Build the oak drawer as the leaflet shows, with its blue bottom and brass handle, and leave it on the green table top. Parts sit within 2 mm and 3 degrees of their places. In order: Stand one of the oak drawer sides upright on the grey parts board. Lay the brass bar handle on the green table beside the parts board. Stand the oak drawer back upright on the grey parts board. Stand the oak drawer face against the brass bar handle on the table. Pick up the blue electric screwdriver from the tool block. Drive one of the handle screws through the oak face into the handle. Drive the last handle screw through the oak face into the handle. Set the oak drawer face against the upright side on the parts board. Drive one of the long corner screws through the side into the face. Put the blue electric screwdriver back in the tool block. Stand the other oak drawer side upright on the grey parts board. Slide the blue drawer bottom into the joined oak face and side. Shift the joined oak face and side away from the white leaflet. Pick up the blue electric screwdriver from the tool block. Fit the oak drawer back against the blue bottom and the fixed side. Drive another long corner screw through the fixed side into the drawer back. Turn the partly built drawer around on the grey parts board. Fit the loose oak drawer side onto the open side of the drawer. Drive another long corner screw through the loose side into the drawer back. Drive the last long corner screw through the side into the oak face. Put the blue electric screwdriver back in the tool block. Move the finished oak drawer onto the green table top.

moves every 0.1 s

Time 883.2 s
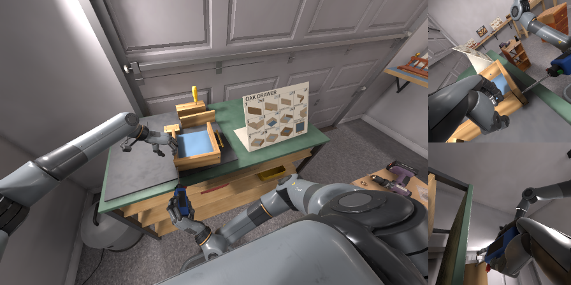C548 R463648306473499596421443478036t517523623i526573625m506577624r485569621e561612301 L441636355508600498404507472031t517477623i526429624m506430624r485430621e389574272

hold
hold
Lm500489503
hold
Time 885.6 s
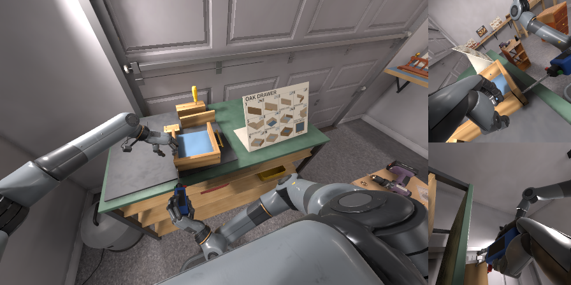C548 R462648307473499596421443478036t512523623i526573625m506579624r485570622e561612302 L441636356508600499404507472030t517477623i526430624m506430624r485430621e389574271

hold
hold
L497527496i499506500
Rt513545480r500499499 L497528496
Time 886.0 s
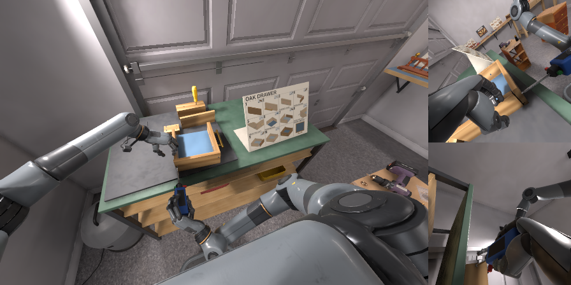C548 R462648307473499596421443478036t511523622i526572624m506579624r485570622e561612302 L441636356508600498404507472030t517477623i526431624m506430624r485430621e389574272

hold
R497500513 Lm500489504
Li499505501
hold
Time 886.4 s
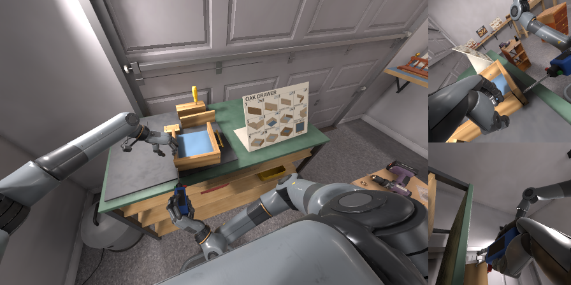C548 R462648307473499596421443478036t512523623i526573625m506579624r485569621e561612302 L441636356508600498404507472030t517477623i526431624m506430624r485430621e389574272

Rt510545479
R497501513 Lm500489504
hold
R497500514 Li500505500
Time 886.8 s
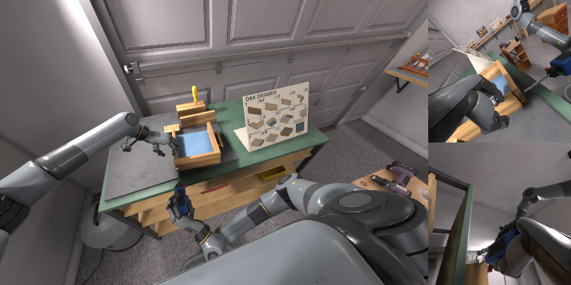C548 R462648307473499596421443478036t510523622i526572624m506579624r485570621e561612302 L441636356508600498404508472030t517477623i526431625m506430625r485430621e389574272

hold
Li500504499
hold
hold
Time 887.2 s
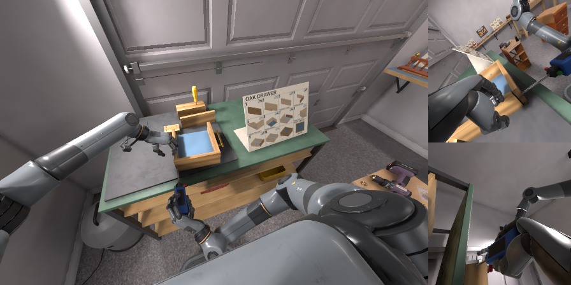C548 R462648307473499596421443478036t510523622i526572624m506579624r485570621e561612302 L441636356508600499404508472030t517477623i526431625m506430625r485430621e389574272

Lm500488503
Li500503500
hold
R497501513500501502500
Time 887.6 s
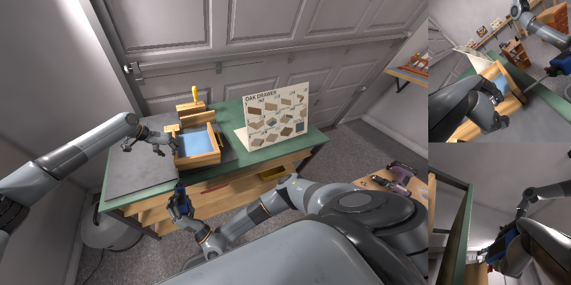C548 R462647307473499596421443478036t509523622i526572624m506579624r485570621e561612302 L441636356508600499404508472030t517477623i526430624m506430625r485430621e389574272

hold
hold
R498500511
R499500509
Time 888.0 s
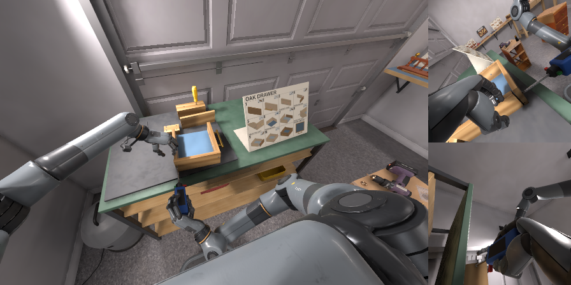C548 R462648307473499596421442478036t509523622i526572624m506579624r485570621e560612302 L441636356508600499404508472030t517477623i526430624m506430624r485430621e389574272

hold
hold
hold
R498501507
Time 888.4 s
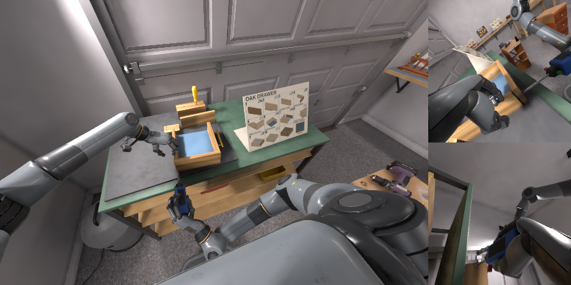C548 R462647307473499596422442478036t510523622i526572624m506579624r485570621e560612302 L441636356508600498404508472030t517477623i526430624m506430624r485430621e389574272

Li500503501
R499500506 Lm500488504
R499500506
hold
Rt511545480r500499500
hold
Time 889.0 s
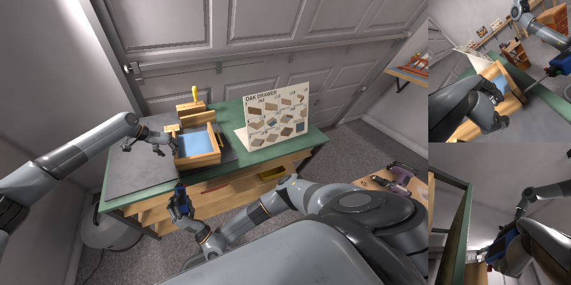C548 R463647307474499596421442478036t510523622i526572624m506579624r485570621e561612301 L441636356509600498404508473031t517477623i526430625m506430625r485430621e389574272

hold
R498501507 Li500503500
R497501509
R497501511 Lm500489503
R497500512
hold
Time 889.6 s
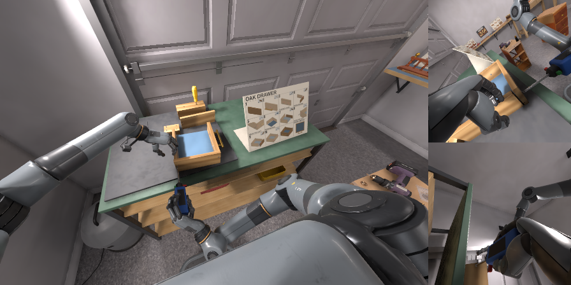C548 R462647308473499596422442477036t509523622i526572624m506579624r485570621e560612302 L441636356508600498404508472031t517477623i526430625m506430625r485430621e389574272

R497501513
hold
R497500513
hold
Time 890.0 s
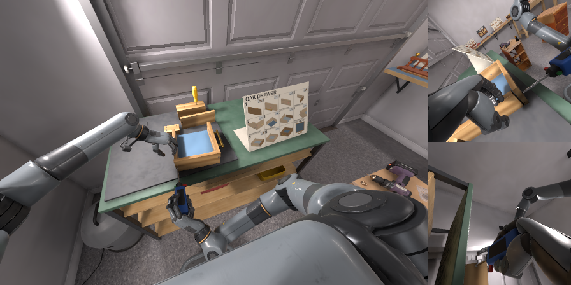C548 R462648308473499596421442477036t508523622i526571624m506579624r485570621e560612302 L441636356508600498404508472031t517477623i526430625m506430625r485430621e389574272

hold
hold
hold
R498501514
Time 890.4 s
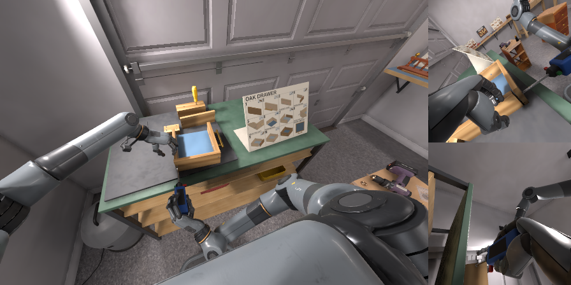C548 R462647308473499596421443477036t507523622i526571624m506579624r485570621e560612302 L441636356508600499404508472031t517477623i526430625m506429625r485430621e389574272

hold
R497500514 Lm500490503
hold
hold
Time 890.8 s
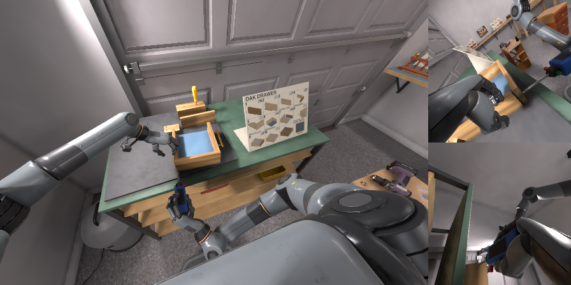C548 R462647308473499596421443477036t507523622i526571624m506579624r485570621e560612302 L441636356508600498404508472031t517477623i526430625m506429625r485430621e389574272

R497501514
hold
hold
hold
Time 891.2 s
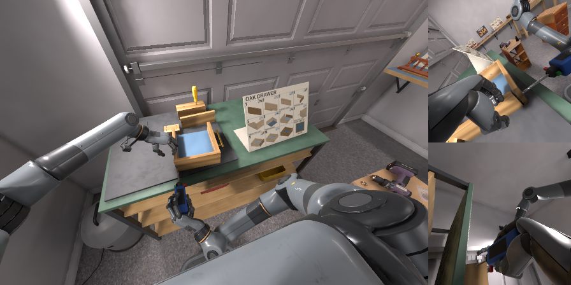C548 R462648308473498596421443477035t507523622i526571624m506579624r485570621e560612302 L441636356508600498404508472031t517477623i526430625m506429625r485430621e389574272

hold
R497500514 Li500502500
hold
hold
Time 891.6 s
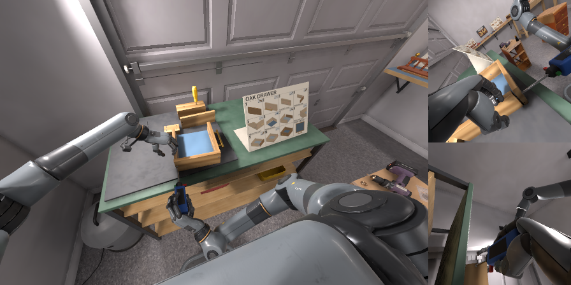C548 R462647308473499596421443477035t506523622i526571624m506579624r485570621e560612302 L441636356508600498404508472031t517477623i526430624m506430625r485430621e389574272

Lm500491503
hold
R498501514
hold
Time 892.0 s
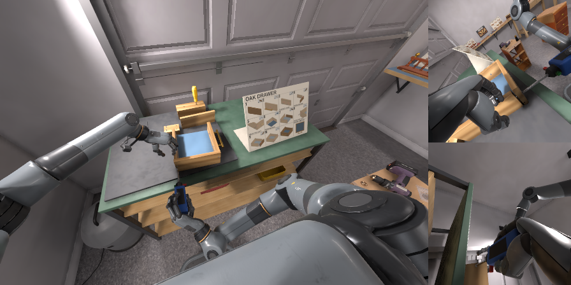C548 R462647308473499596421443477035t506523622i526571624m506579624r485570621e560612302 L441636356508600499404507472030t517477623i526430624m506430624r485430621e389574272

R497500514 Li500502501
R497500514
Li500501501
hold
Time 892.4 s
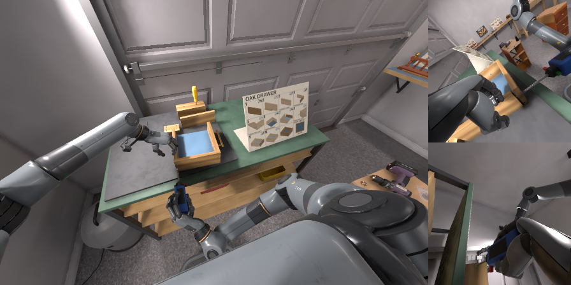C548 R462647308473499596421443477035t506523622i526571624m506579624r485570621e560612302 L441636356508600499404507472030t517477623i526430624m506430625r485430621e389574272

Li500501501
hold
R497501514
hold
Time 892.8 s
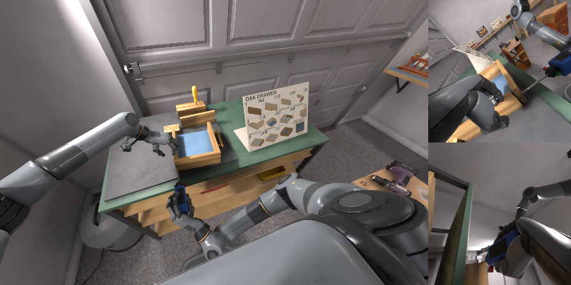C548 R462647308473499596421443477035t506523622i526571624m506579624r485570621e560612302 L441636356508600498404507472030t517477623i526430624m506430625r485430621e389574272

Li500501502
R497500515
hold
hold
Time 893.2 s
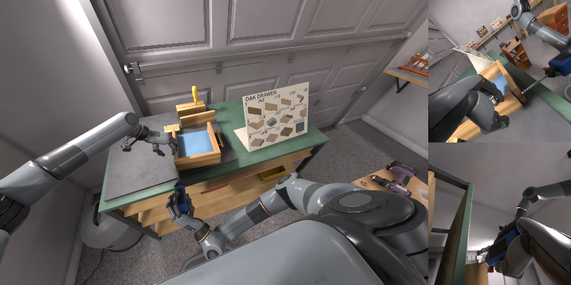C548 R462647309473498596421443477035t506523622i526570624m506579624r485570621e560612302 L441636356508600498404508472031t517477623i526430625m506429625r485430621e389574272

R498501514 Lm500492502
hold
Li500501500m500493502
Li500500499
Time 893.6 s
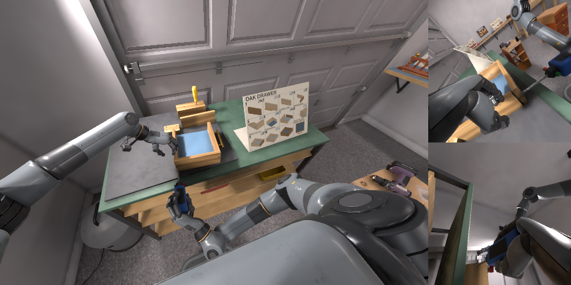C548 R462647309473498596421443477035t506523622i526570624m506579624r485571621e560612302 L441636356509600498404508472031t517477623i526430625m506429625r485430621e389574272

hold
Lm500493502
R497500514 Li500500501
hold
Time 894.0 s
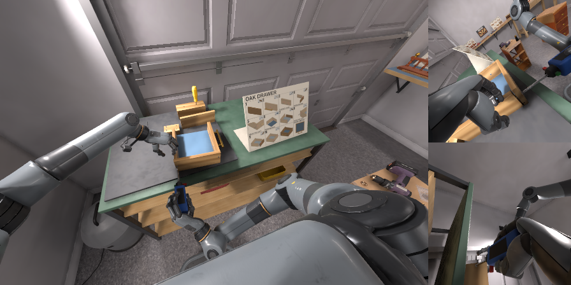C548 R462647309473498596421443477035t506523622i526570624m506579624r485571621e560612302 L441636356508600499404507472030t517477623i526430624m506430624r485430621e389574272

hold
R497501515 Li500500502
hold
R497501514499501502500 Li500499502
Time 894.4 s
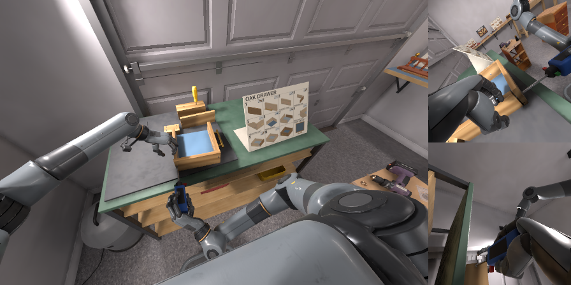C548 R462647309473498596421443477035t505523622i526570624m506579624r485571621e560612302 L441636356508600498404507472031t517477623i526430624m506429625r485430621e389574272

hold
hold
R498500515 Lm500494502
hold
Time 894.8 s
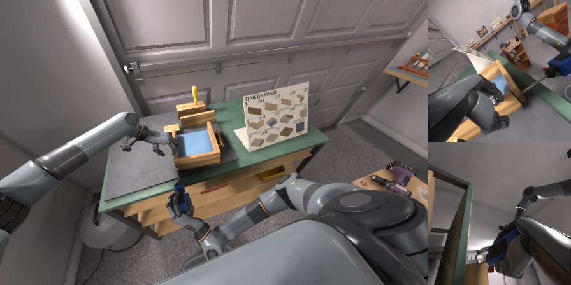C548 R462647309473498596422442477035t505523622i526570624m506579624r485571621e560612302 L441636356508600498404508472031t517477623i526430625m506429625r485430621e389574272

hold
hold
hold
hold
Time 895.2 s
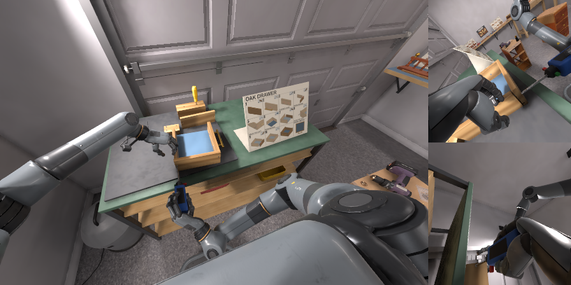C548 R462647309473498596422442477035t505523622i526570624m506579624r485571621e560612302 L441636356508600498404508472031t517477623i526430625m506429625r485430621e389574272

R497501515 Lm500495502
hold
hold
hold
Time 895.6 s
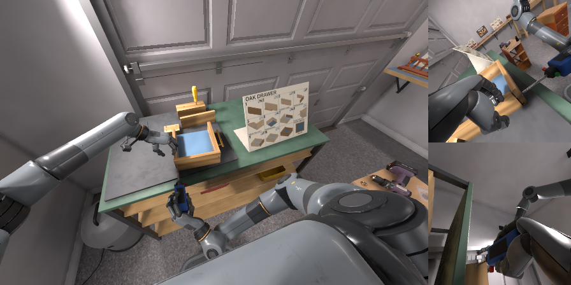C548 R462647309473498596422442477035t505523622i526570624m506579624r485571621e560612302 L441636356508600498404508472031t517477623i526431625m506429625r485430621e389574272

Li500498501m500495502
R497500515
hold
hold
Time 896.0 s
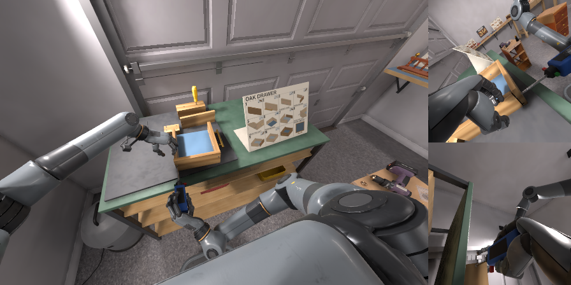C548 R461647309473498596422442477035t505523622i526570624m506579624r485571621e560612302 L441636356508600498404508472031t517477623i526431625m506429625r485430621e389574272

hold
R497501515 Lm500496502
hold
hold
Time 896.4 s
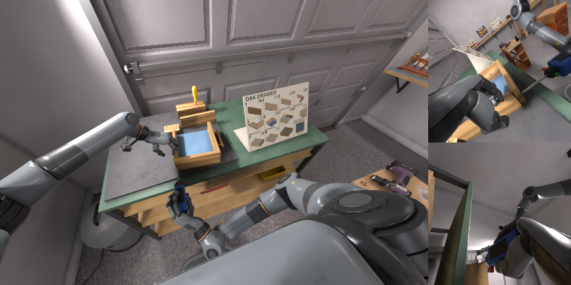C548 R461647309473498596422442477035t505523622i526570624m506579624r485571621e560612302 L441636356508600499404508472030t517477623i526431624m506430625r485430621e389574272

Li500497502
hold
R497501515
hold
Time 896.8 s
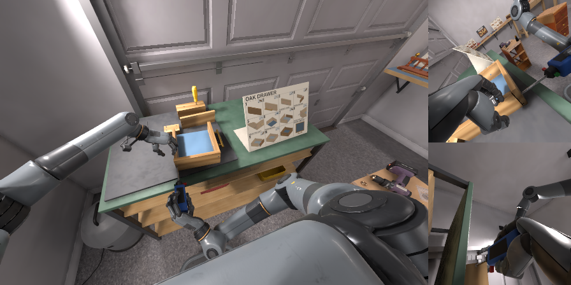C548 R461647309473498596422442477035t505523622i526570624m506579624r485571621e560612302 L441636356508600498404508472030t517477623i526431625m506430625r485430621e389574272

Lm500496501
hold
hold
R498500515 Li500496501
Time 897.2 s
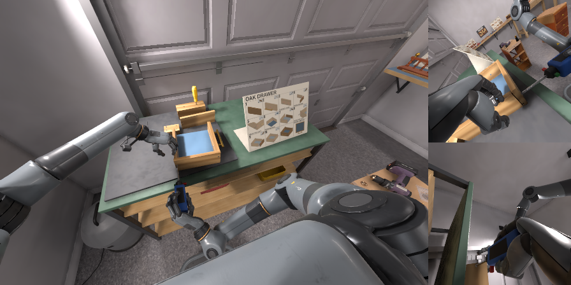C548 R461647310473498596422442477035t505523622i526570624m506579624r485571621e560612302 L441636356508600498404508472030t517477623i526431625m506429625r485430621e389574272

hold
R497501515 Lm500497501
R497501516
Lm500497501
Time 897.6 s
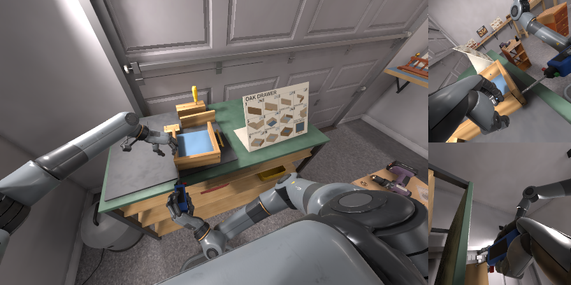C548 R461647310473498596422442477035t504523621i526570624m506579624r485571621e560612302 L441636356508600498404508472031t517477623i526430625m506429625r485430621e389574272

hold
hold
hold
hold
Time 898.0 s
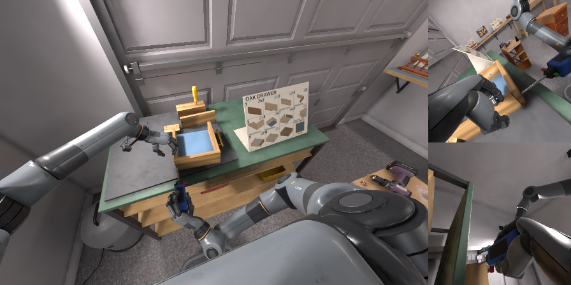C548 R461647310473498596422442477035t504523621i526570624m506579624r485571621e560612302 L441636356508600498404508472031t517477623i526430624m506429625r485430621e389574272

Lm500498500
hold
hold
R498501513 Lm500498501
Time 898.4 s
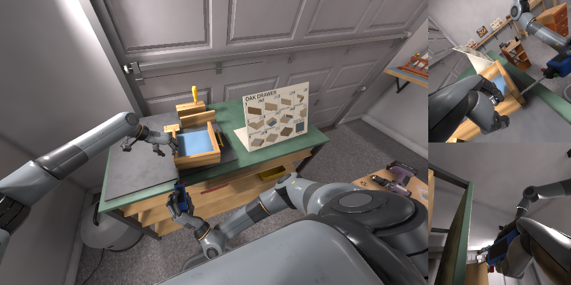C548 R461647310473498596422442477035t504523621i526570624m506579624r485571621e560612302 L441636356508600498404508472031t517477623i526430624m506429624r485430621e389574272

R498501511
R498501510
Lm500498501
Li500495502
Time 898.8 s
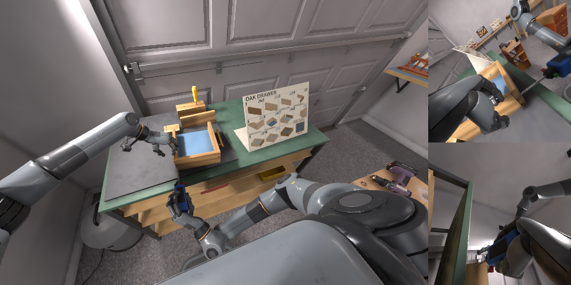C548 R462647310473498596422442477035t505523622i526570624m506579624r485570621e560612302 L441636356509600498404508473030t517477623i526431624m506430624r485430621e389574272

hold
hold
R499501509
R499501507
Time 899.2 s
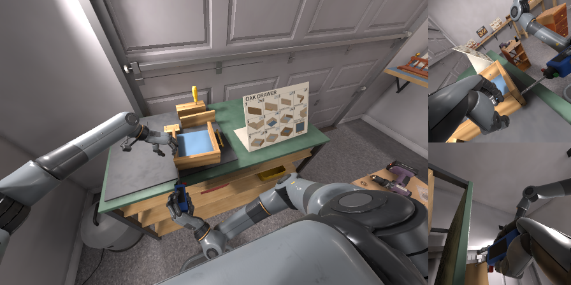C548 R462647310474498596422442477035t506523622i526570624m506579624r485570621e560612302 L441636356509600498404508473030t517477623i526431624m506430624r485430621e389574272

R499501506499500501500 Li500494502
R499501506
Lm500498502
Rt514545481
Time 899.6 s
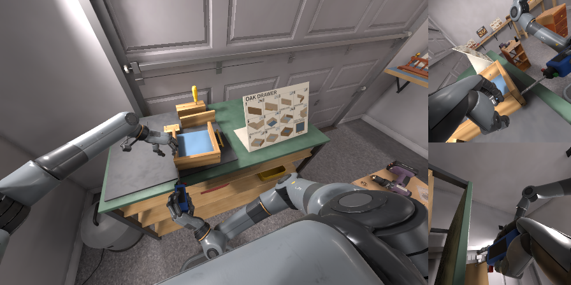C548 R462647309473498596422441477035t506523622i526570624m506579624r485570621e560612302 L441636356509600498404508473030t517477623i526431624m506430624r485430621e389574272

hold
hold
R498501507 Li501493502
R498501510
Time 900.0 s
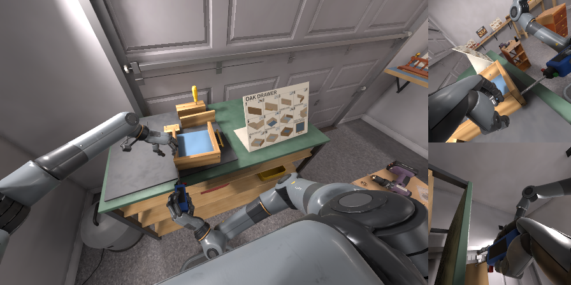C548 R462647309473498596422441477035t506523622i526570624m506579624r485570621e560612302 L441636356508600498404508473030t517477623i526431624m506430625r485430621e389574272

R497501512
R497501513
Rt513545481
R497501514
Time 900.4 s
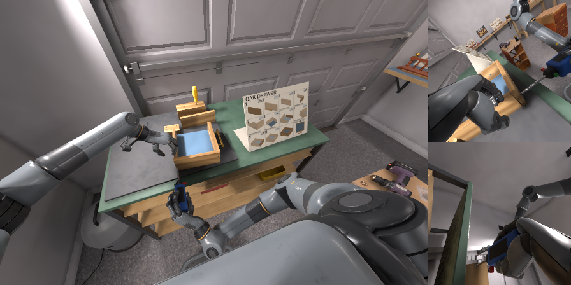C548 R461647310473498596422441477035t503523621i526569624m506579624r485571621e560612302 L441636356508600498404508473030t517477623i526430624m506430625r485430621e389574272

Rt517545481
R497501515
Lm500498501
Li501493503
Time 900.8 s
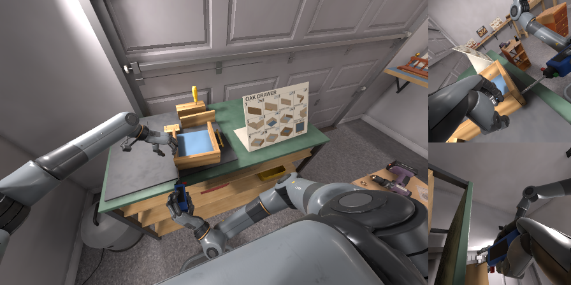C548 R461647310473498596422442477035t503523621i526569624m506579624r485571621e560612302 L441636356508600498404507472031t517477623i526430624m506430625r485430621e389574272

hold
hold
hold
Lm500499500
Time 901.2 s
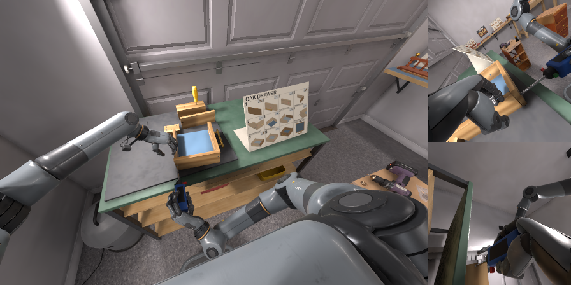C548 R461647310473498596422442477035t503523621i526569624m506579624r485571621e560612303 L441636356509600498404508472031t517477623i526430626m506429626r485430621e389574272

Li501493501
Lm500500499
hold
R497500515
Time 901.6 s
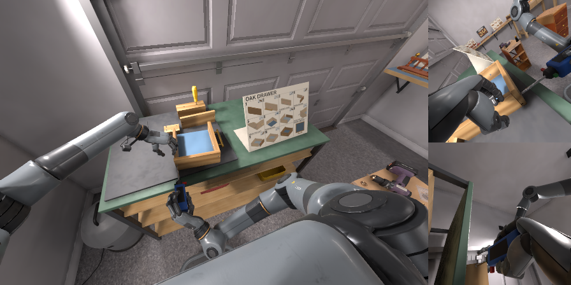C548 R461647310473498596422442477035t503523621i526569624m506579624r485571621e560612302 L441636356509600498404508472031t517477623i526430625m506429625r485430621e389574272

Li501494501m500501500
hold
hold
hold
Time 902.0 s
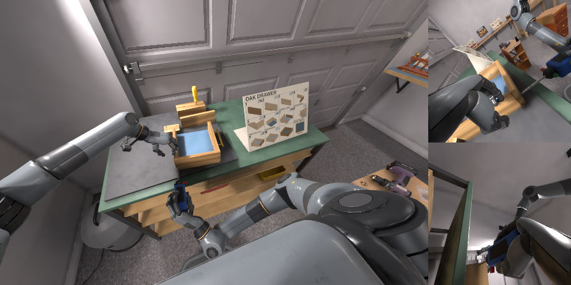C548 R461647310473498596422442477035t503523621i526569624m506579624r485571621e560612302 L441636356509600498404508472031t517477623i526430624m506430625r485430621e389574272

hold
R498501515
L498528495
R497501516
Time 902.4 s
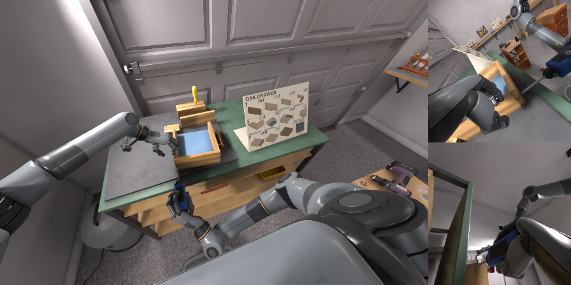C548 R461647310473498596422442477035t503523621i526569624m506579624r485571621e560612303 L441636356508600498404508472031t517477623i526430624m506430625r485430621e389574272

hold
R497501515
hold
hold
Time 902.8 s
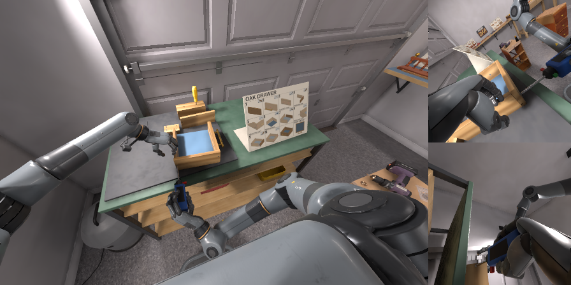C548 R461647310473498596422442477035t503523621i526569624m506579624r485571621e560612303 L441636356508600498404508472031t517477623i526429624m506430625r485430621e389574272

R497501516
R497501516498501502500 Li500495502
hold
R497501516499501501500
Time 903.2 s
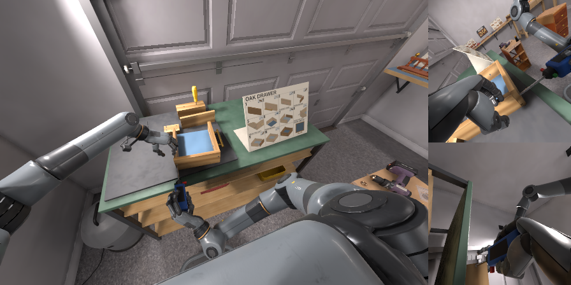C548 R461647311473498596422441477035t503523621i526569624m506579624r485571621e560612303 L441636356508600498404508472031t517477623i526430624m506430625r485430621e389574272

Li500495503
hold
hold
hold
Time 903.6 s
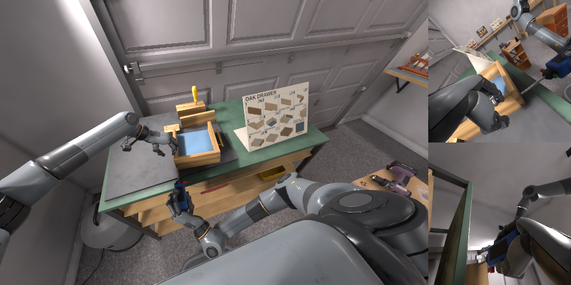C548 R461647311473498596422441477035t503523621i526569624m506579624r485571621e560612303 L441636356509600498404508472030t517477623i526431625m506430625r485430621e389574272

hold
Li501494501
hold
R497501516
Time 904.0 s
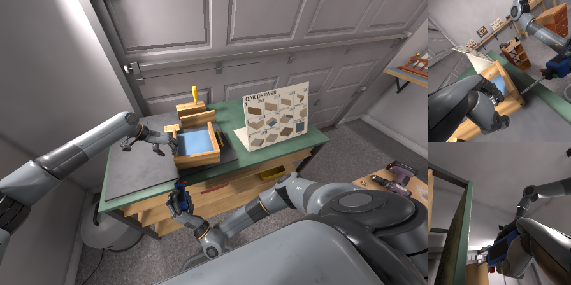C548 R461647311473498596422441477035t503523621i526569624m506579624r485571621e560612303 L441636356509600498404508472031t517477623i526430625m506430625r485430621e389574272

hold
hold
hold
hold
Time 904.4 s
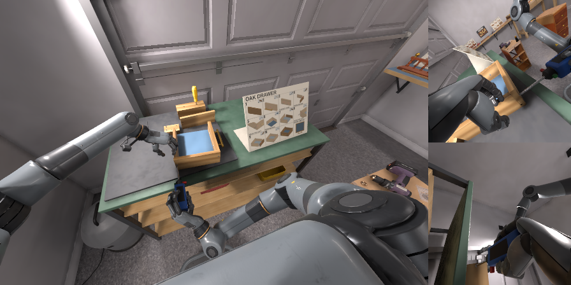C548 R461647311473498596422441477035t503523621i526569624m506579624r485571621e560612303 L441636356509600498404508472031t517477623i526430625m506430625r485430621e389574272

hold
R497500516 Li500495501
hold
hold
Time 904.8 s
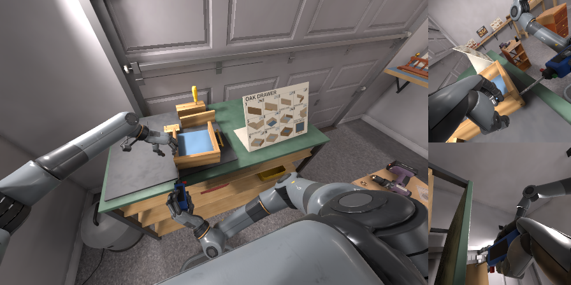C548 R461647311473498596422441477035t503523621i526569624m506579624r485571621e560612303 L441636356509600498404508472031t517477623i526429624m506430625r485430621e389574272

R497501516
R497501517
hold
hold
